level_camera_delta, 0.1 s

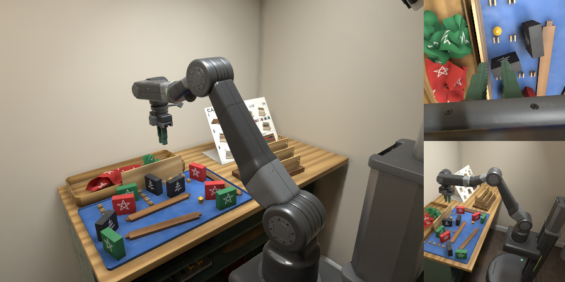R -212 410 1059, 1 100 0, 60 -1 -80, 18. Base. Camera 618, -1 36 93, 100 2 0

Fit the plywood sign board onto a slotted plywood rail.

R459499497500499501500 B500500500
